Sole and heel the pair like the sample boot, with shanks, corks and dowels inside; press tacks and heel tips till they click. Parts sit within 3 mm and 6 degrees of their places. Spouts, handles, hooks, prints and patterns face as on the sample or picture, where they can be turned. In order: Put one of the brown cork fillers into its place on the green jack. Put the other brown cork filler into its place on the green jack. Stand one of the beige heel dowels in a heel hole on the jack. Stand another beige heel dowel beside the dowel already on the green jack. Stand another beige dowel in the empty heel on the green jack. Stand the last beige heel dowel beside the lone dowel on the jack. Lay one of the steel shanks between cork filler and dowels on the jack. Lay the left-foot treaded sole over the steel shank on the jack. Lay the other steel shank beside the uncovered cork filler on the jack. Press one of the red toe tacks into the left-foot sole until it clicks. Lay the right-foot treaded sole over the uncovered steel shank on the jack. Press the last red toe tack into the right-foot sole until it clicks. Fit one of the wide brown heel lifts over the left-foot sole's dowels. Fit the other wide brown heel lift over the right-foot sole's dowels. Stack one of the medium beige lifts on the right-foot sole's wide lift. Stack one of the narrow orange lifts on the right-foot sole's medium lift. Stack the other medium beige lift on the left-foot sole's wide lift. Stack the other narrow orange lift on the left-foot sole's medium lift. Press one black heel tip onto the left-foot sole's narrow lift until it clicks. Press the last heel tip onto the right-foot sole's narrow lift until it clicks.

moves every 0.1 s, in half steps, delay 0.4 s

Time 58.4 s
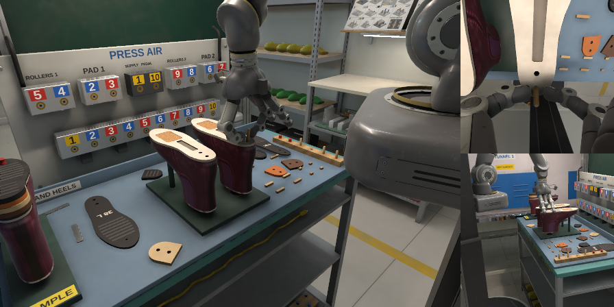C525 R509569422505600504576494565017t500479658i530623658m500519660r470624658e547416385

R503500496493500507500
hold
hold
Rt500503500m500496500r500502498
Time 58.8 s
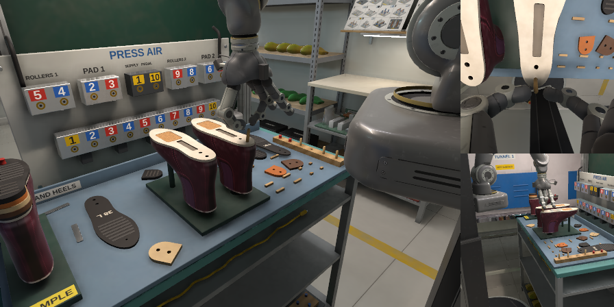C525 R509560421503600503576495565017t500479658i530624657m500519660r470623659e554413381

Rt500505500m500495500
R500502500m500495500
R500506500t500504500m500495500
R500508500t500504500m500495500
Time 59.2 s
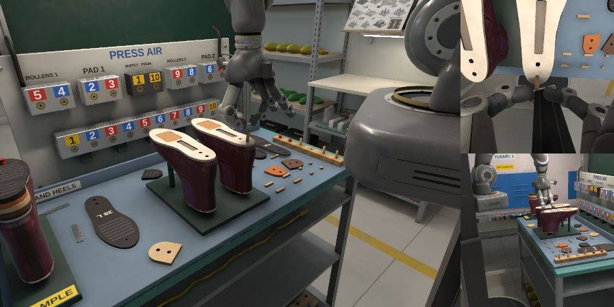C525 R509560421500600500576500565017t500479658i530625657m500519660r470623659e555413381

R500506500t500504500m500495500
R500502502t500504500m500495500
R500502502t500504499
R500502502t500502499m500499499
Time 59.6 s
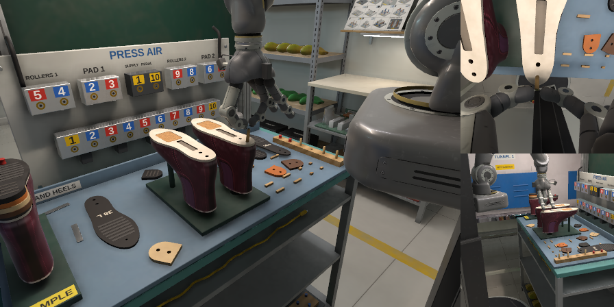C525 R509561421500600500576500565007t500483658i530625657m500514660r470622660e555413382

R498502502t500503498i500498502m500495497r500502498
R497504504i500496503m500494497r500501499
Rr500500499
R500508502i500497503r500501499
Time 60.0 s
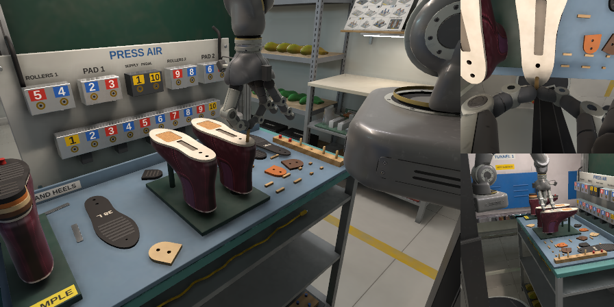C525 R509561421500600500576500565000t500487659i530625657m500509661r470622660e554413382

R500512500
R502514500i500498502r500503498
R502518500i500499501
R502518500
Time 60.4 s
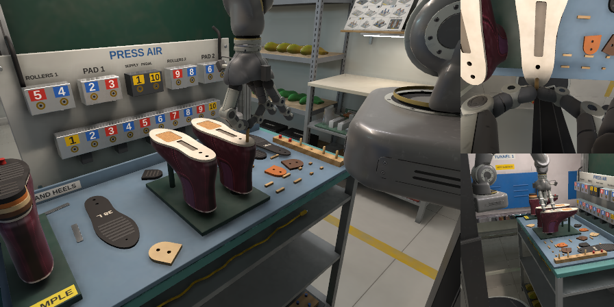C525 R509562421500600500576500565000t500487658i530621660m500509660r470620661e554414383

R500518498
R500520498i500501499
R502522498
R502522498
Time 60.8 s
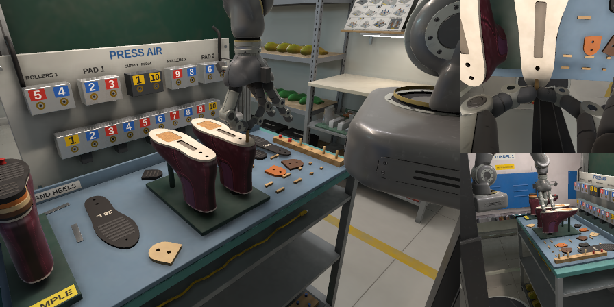C525 R509563422500600500576500565000t500487658i530620661m500509660r470620661e553414383

hold
hold
R502512498t500502500i500501499m500496500
R502504498t500500501i500501500m500499500
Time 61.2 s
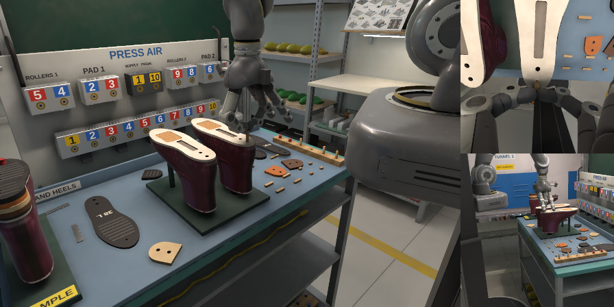C525 R509563422500600500576500565000t500487656i530619662m500510658r470621660e552414384

R502498498t500498500m500501500
R502490498t500497500i500501499m500503500
R500482500t500494500i500502499m500507500
R500482500t500493501i500504497m500509501r500502498
R500490500i500504497m500508501r500503497
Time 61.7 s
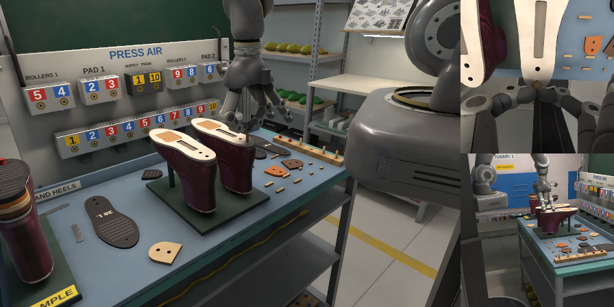C525 R509563422500600500576500565000t500486657i530618663m500509658r470621660e552414384

Rt500496501i500503497m500505501
Ri500503497r500502498
hold
R500498500
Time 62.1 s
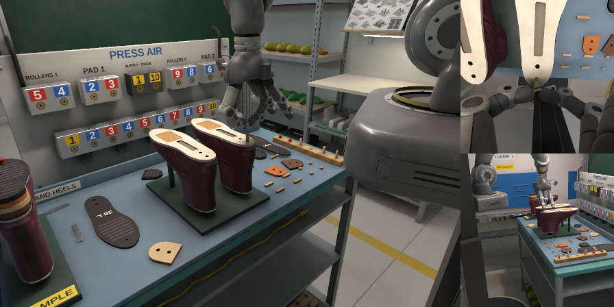C525 R509560422500600500576500565011t500481657i530621661m500515659r470621660e555413382

R505492505
R514484513
R529486526
R544496542
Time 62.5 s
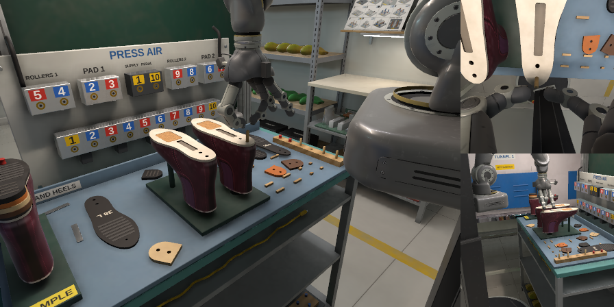C525 R509560422500600500576500565019t500478658i530624658m500520659r470624657e555413382

R560512557502500498500
R572526566
R577534571
R577538571500500498500
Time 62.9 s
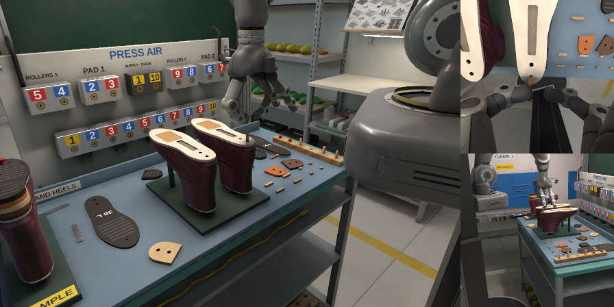C525 R512557425500600500576500565019t500478658i530624657m500520660r470624657e558412381

R575542571503500496500
R573542570
R575542571
R578544569502502498500e514528570
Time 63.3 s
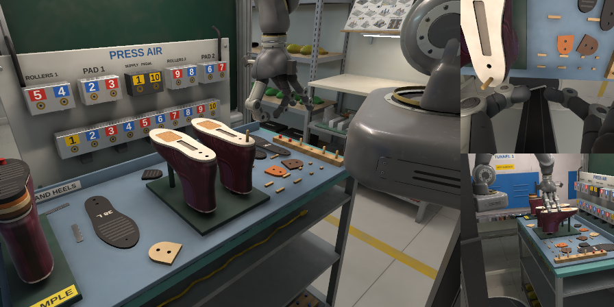C525 R527562439501600501576499565019t500478658i530624657m500520660r470624657e558414388

R575544571e518532571
R573544570502500498500e520534570
R574544568e525538568
R574546566503500496500e529542567
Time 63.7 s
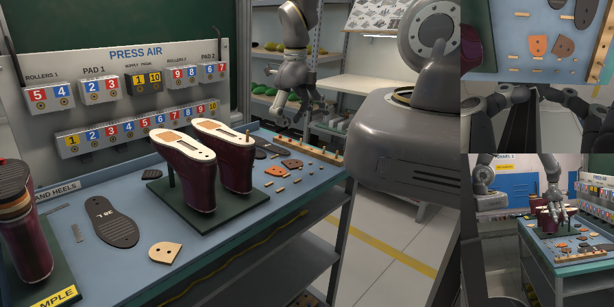C525 R544572455502600501576498565019t500478658i530624657m500520660r470624657e557419403

R572550566e531546566
R567554563504500499500
R555556552
R541556539
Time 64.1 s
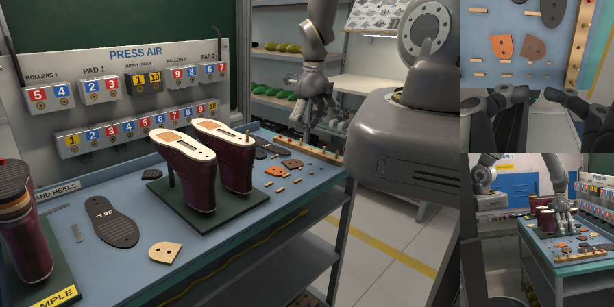C525 R561582470503600502576497565019t500478658i530624657m500520660r470624657e563427419

R522544521502500498500
R507528507
R502512500
R500504500
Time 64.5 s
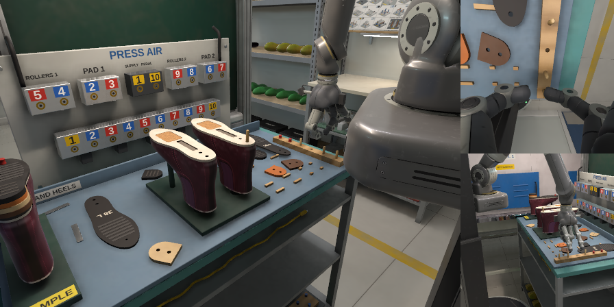C525 R576594484504600503576495565019t500478658i530624657m500520660r470624657e570439434

hold
hold
R498514498
R500528498
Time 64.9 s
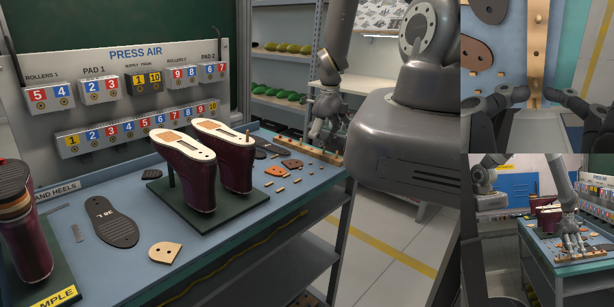C525 R579601487504600503576494565019t500478658i530624657m500520660r470624657e571444439

R500530500
R500522502
R500514500
R500506500
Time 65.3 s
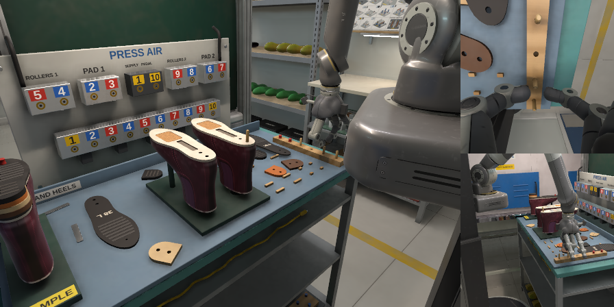C525 R579602487504600504576494565019t500478658i530624657m500520660r470624657e571445440

R500502500
hold
Rt500506500m500496500
hold
